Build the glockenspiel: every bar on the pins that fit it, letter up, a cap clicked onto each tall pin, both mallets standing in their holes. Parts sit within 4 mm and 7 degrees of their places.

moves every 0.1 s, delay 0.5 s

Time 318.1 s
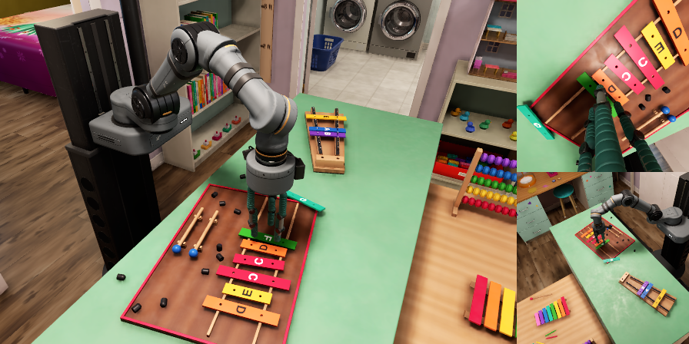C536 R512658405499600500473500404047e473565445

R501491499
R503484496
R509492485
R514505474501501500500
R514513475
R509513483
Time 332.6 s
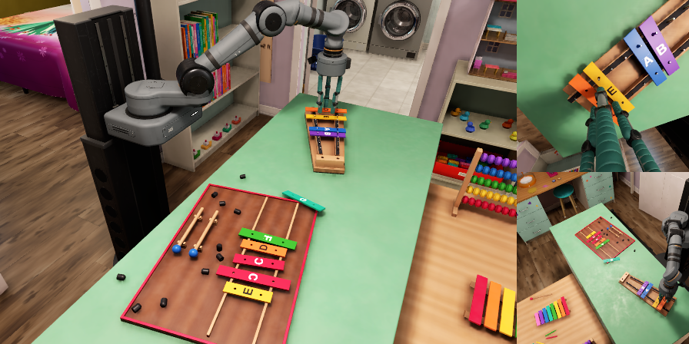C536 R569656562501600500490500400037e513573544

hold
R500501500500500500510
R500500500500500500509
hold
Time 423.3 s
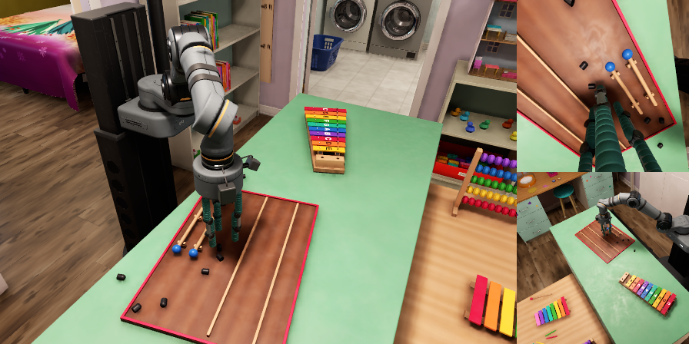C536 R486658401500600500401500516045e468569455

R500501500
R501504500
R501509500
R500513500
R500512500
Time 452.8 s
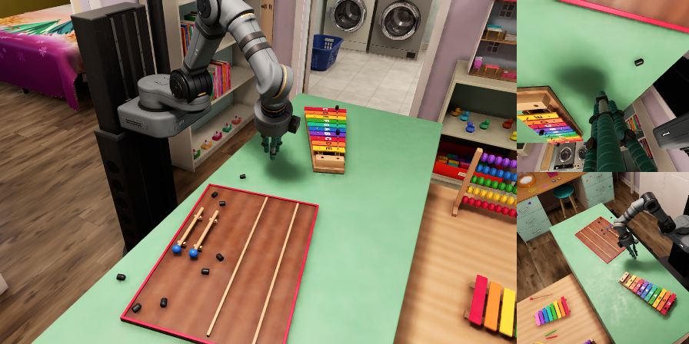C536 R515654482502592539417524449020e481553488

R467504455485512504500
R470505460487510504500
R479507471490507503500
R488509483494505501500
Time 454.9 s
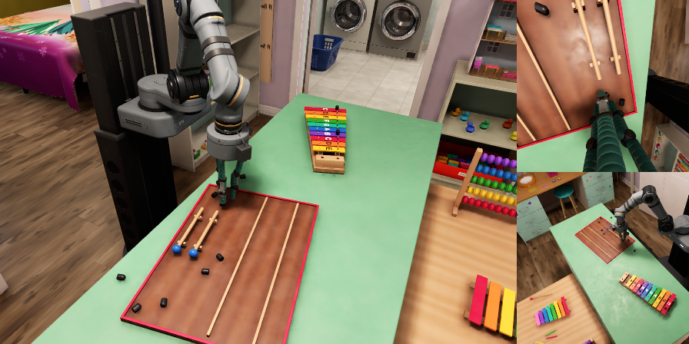C536 R485661440493600499402493479020e469551482

hold
hold
hold
R501498499
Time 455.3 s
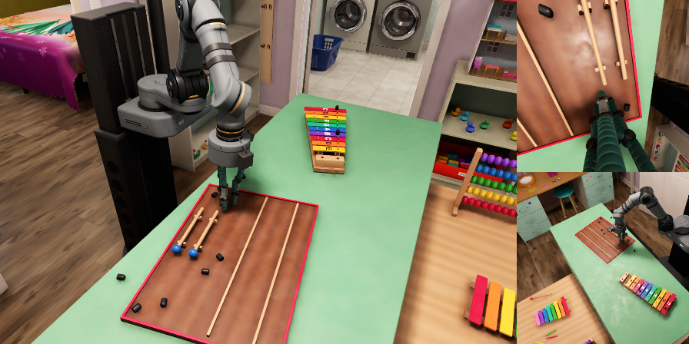C536 R486664437493600499403493478020e470553478

R501489500
R500485501
R499485501
R499492500
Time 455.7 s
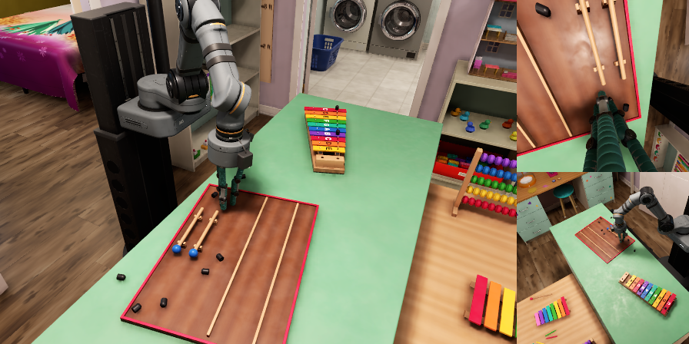C536 R485664438493600499403493479020e471553478

hold
R500500500
hold
hold
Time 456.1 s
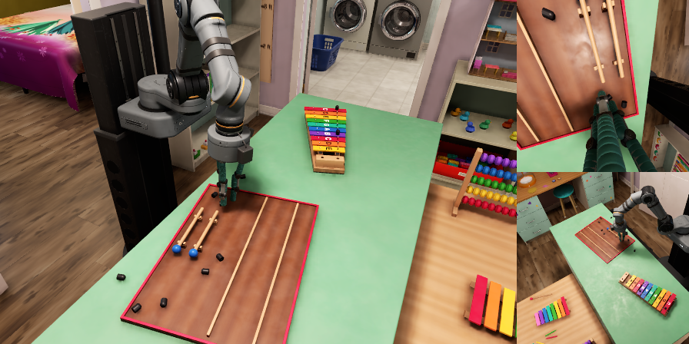C536 R485660438493600499403493478020e469552480

hold
hold
R500495500
R500491501
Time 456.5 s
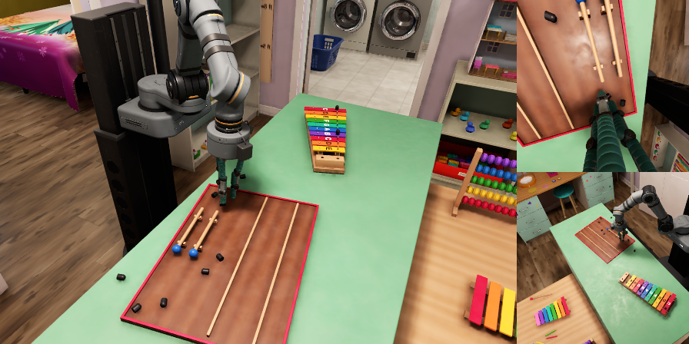C536 R485658438493600499403493478020e469551481

R499496507
R498505513
R499509512
R500509508
R500506504
hold
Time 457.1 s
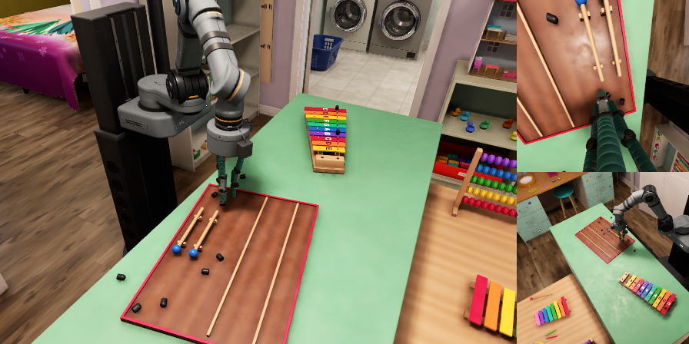C536 R485656438493600499403493478020e468550482

hold
hold
hold
hold
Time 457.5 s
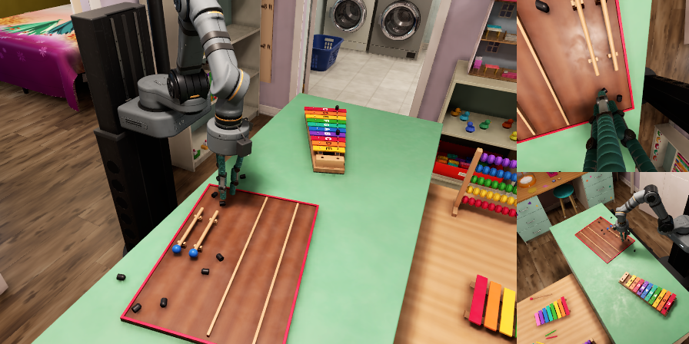C536 R485659442493600499403493479020e468550484

hold
R500503494
R501506489
R502508487
R503508488
R502508493500500500500
R500509498
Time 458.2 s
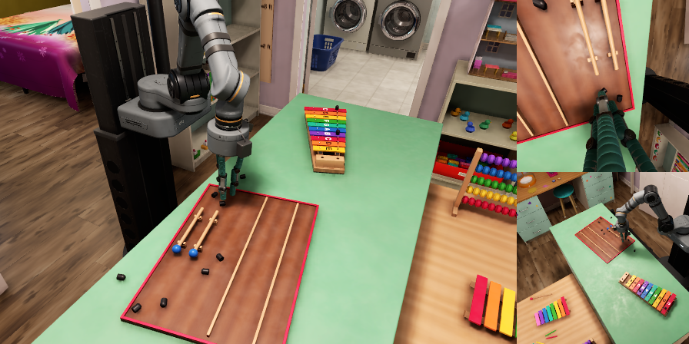C536 R485660443493600499403493478020e469550484

R500508500
R500509499
R501509498
hold
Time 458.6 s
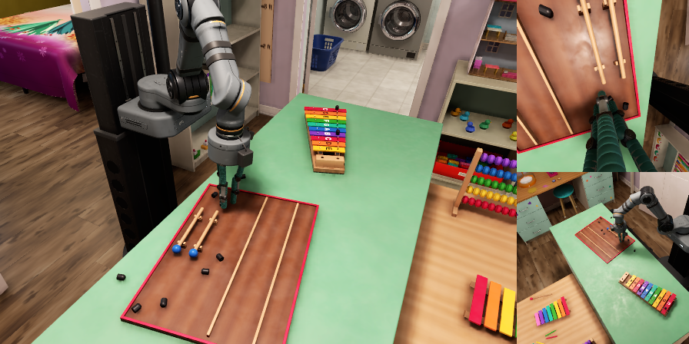C536 R486663437493600499403493478020e470552479

hold
R501499498500500500500
R500490499
R499485501
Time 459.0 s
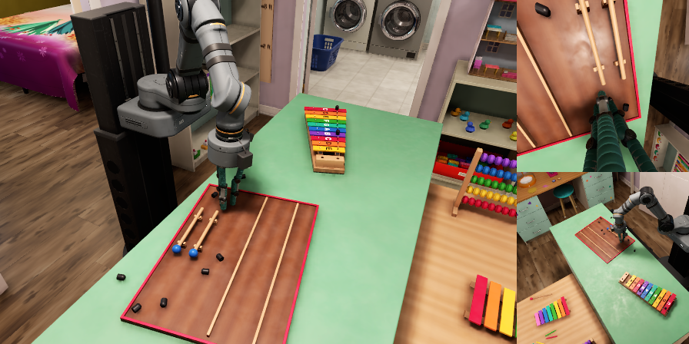C536 R485664438493600500403493479020e471553478

R498485502
R499491501
hold
hold
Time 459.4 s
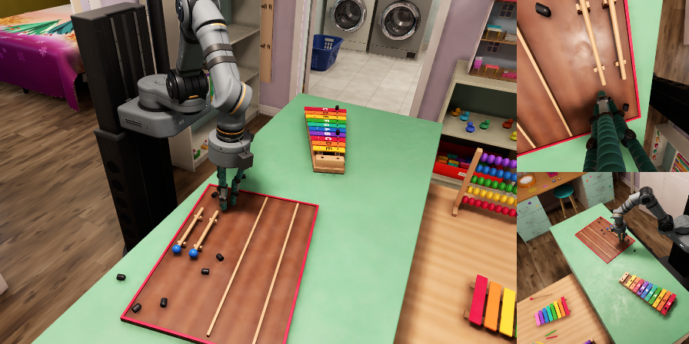C536 R486663437492600500403492479020e471553478

R500500500
hold
hold
hold
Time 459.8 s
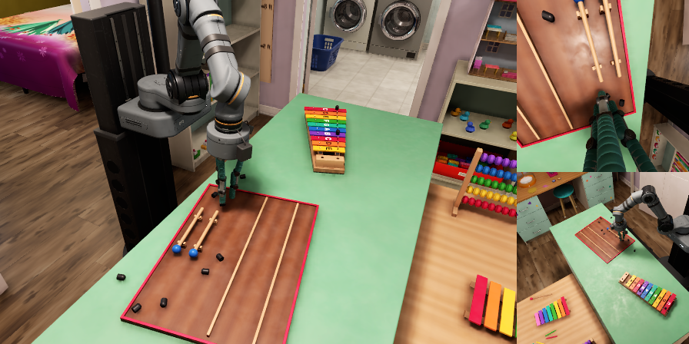C536 R485658438492600500403493479020e469551481

R500495500
R500491501
R500495506
R500504512
R500509512499501500500
R500509508
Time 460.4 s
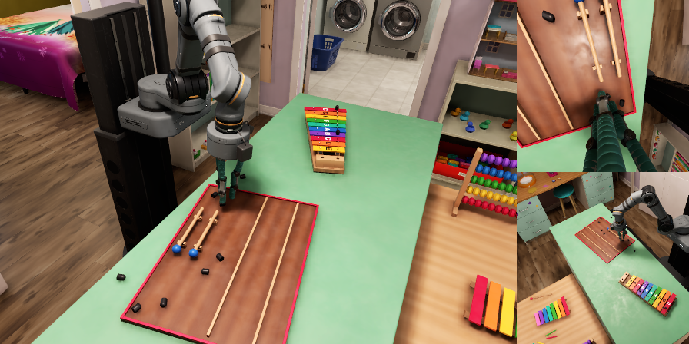C536 R485658438492600500403493479020e469551481

R500505503
hold
hold
R500500500
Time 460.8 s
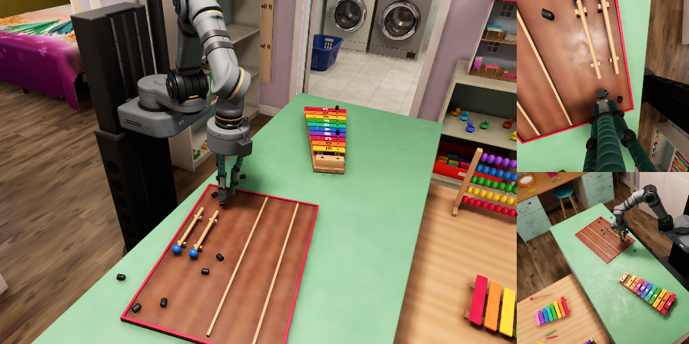C536 R485657440492600500403493479020e468550483

hold
hold
hold
R501507497500500499500
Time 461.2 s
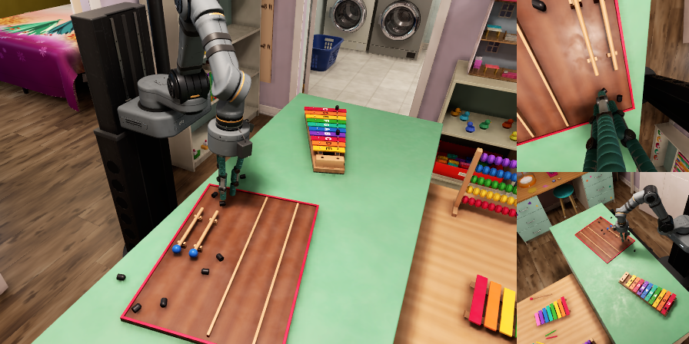C536 R485660442492600499402492480020e469550484

R502513495
R501514496
R501510498
R500507500
R500506500
hold
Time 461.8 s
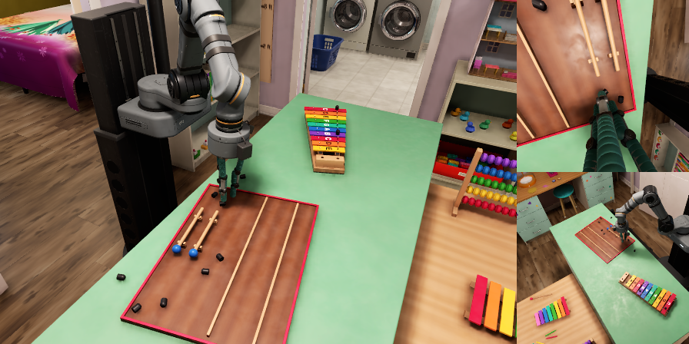C536 R485661442493600499402493480020e469550483

hold
hold
R499500500500500500488
R499500500
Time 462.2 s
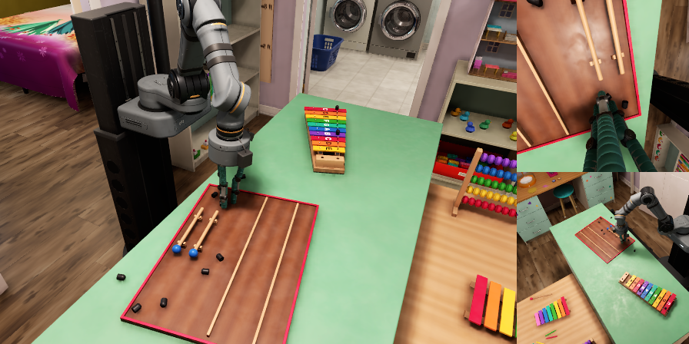C536 R485666441493600499402493480020e471552480

hold
R500498500
R502491502501499499500
R505484505502498499500
R514481517506495499500
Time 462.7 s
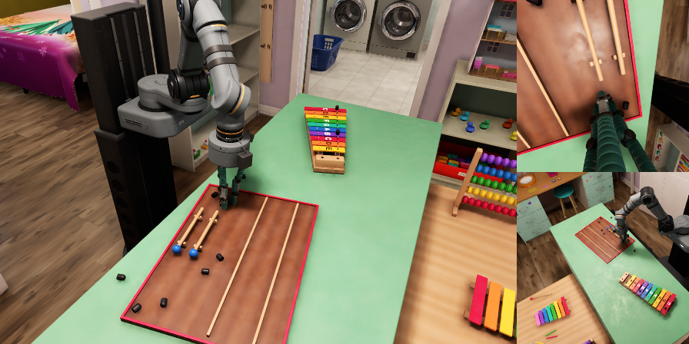C536 R486666441493600499402493480019e471552480

R524483530510491498500
R531488539513489497500
R533493542514488496500
R534496543515488496500
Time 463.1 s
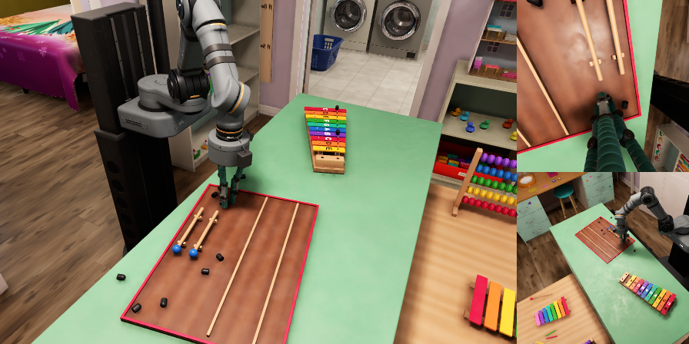C536 R486665441494600500402494479015e470552480

R534496544515488495500
R534496544514489494500
R534496544514489493500
R534496544514489492500
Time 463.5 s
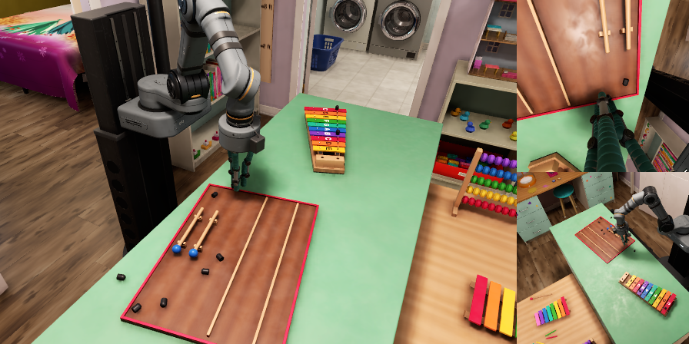C536 R495657452496599511405500468015e472550484

R534497543514489492500
R534497544514490491500
R535496544514490490500
R534496544513491490500
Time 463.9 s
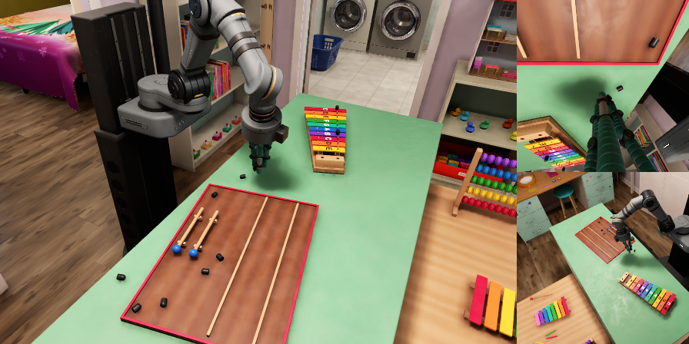C536 R509655471499595531413514453015e478552485

R533496543513491490500
R534497544513491489500
R534497544513492489500
R534497544513493488500
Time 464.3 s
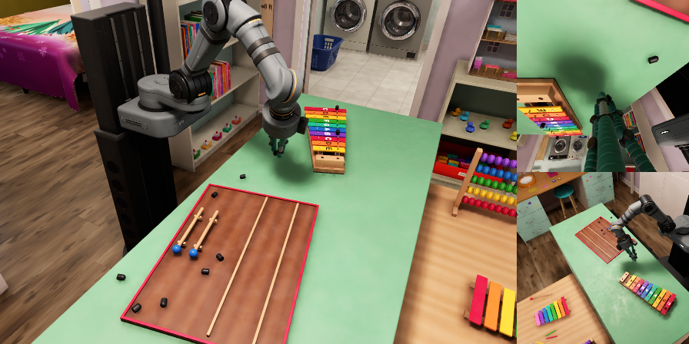C536 R524654489503587550424534445015e486556485

R534497543513493487500
R534496543512493487500
R534496543512494487500
R533497544512495487500
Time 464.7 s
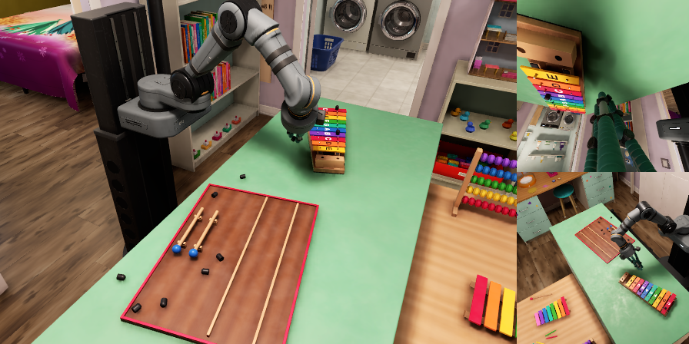C536 R538652508506575566439555443015e496561487

R533497544512495487500
R534497544512495486500
R534497543512496486500
R532498541511498486500
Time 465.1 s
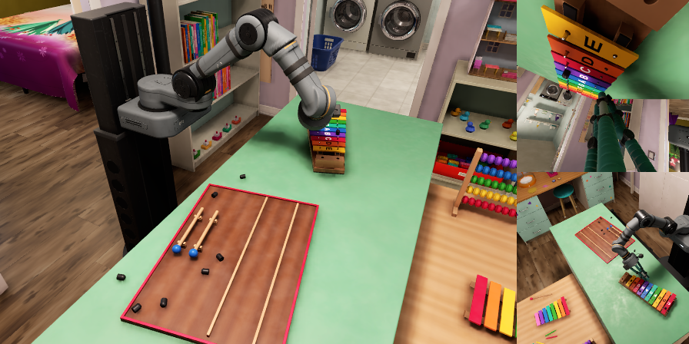C536 R553650527510560580457574449015e506569490

R528499537510499487500
R520504526508499491500
R512508514505500494500
R506506505
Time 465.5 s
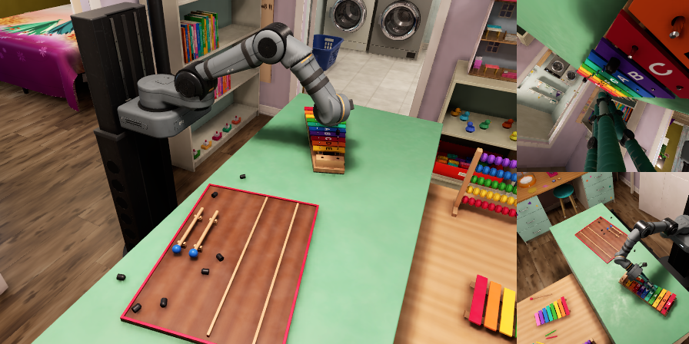C536 R567648545512543590477589461015e517579496

hold
R499501500
hold
hold
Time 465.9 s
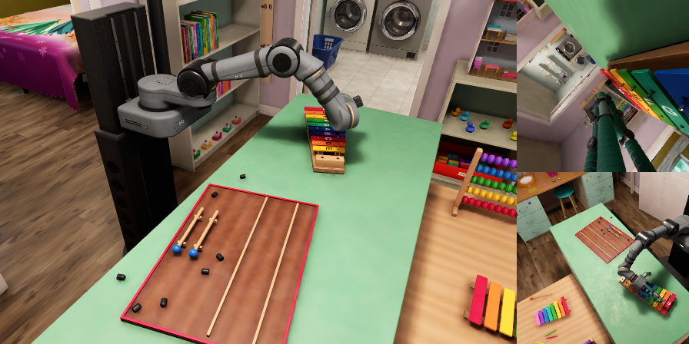C536 R579648561514527595494596474015e526591503

hold
hold
hold
hold
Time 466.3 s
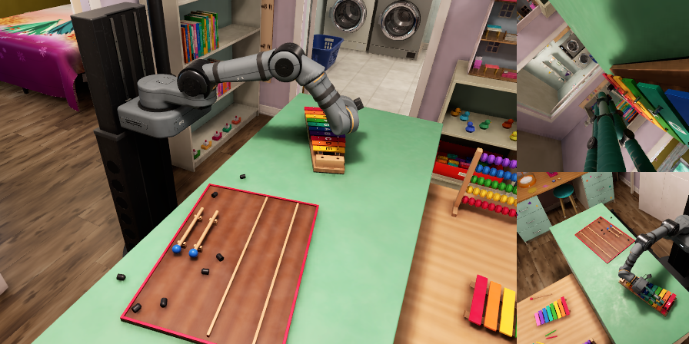C536 R580650562515525596497597476015e526593503

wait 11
R500505500
R500510500500499500500
R500511500
R500508500
R500507500
R500508499
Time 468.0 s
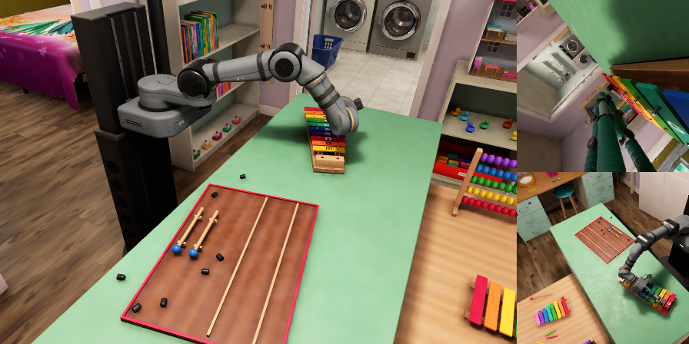C536 R580650562515525596496597476015e526593503

R499514498498500501500
R499519497497500501500
R499522496497500501500
R498522496498500501500
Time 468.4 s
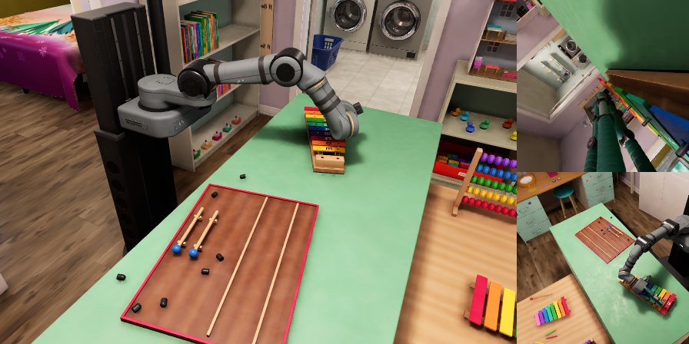C536 R580654562514525596497597475015e527596503

R498521496
R498520496500500501500
R499511497503500500500
R499502498506500500500
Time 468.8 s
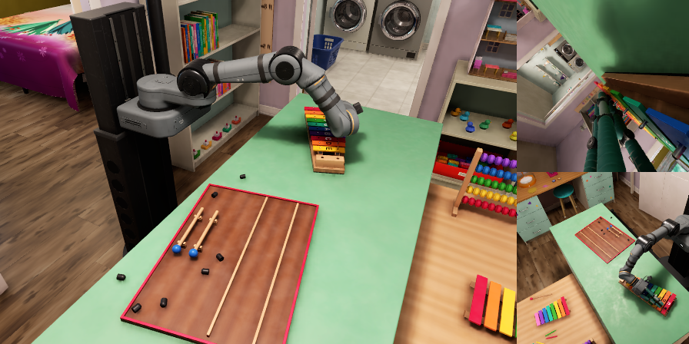C536 R580656562514531594496595469016e528596504

R500500498
hold
hold
hold
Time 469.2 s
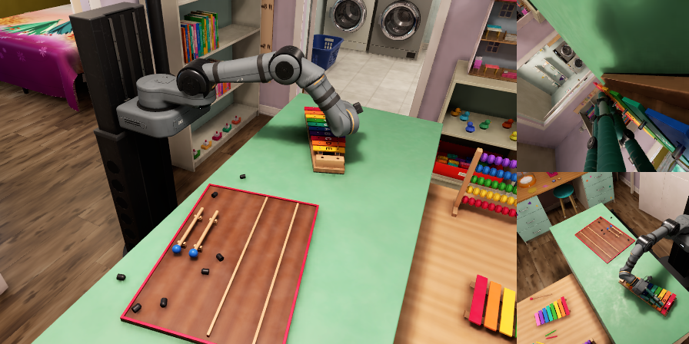C536 R580656562514531594496595469015e528596504

hold
hold
R501501500500500500500
hold
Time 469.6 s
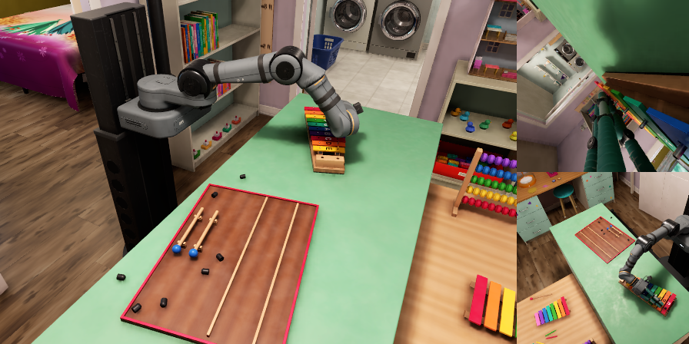C536 R580656562514529595496596471015e527595504

hold
hold
R500500500500500500500
hold
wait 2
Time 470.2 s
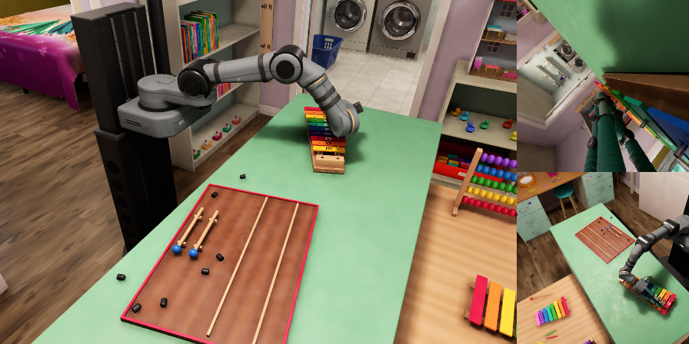C536 R580656562514530594495595470015e527595504

R500500500500500500510
R500500500500500500505
hold
hold
hold
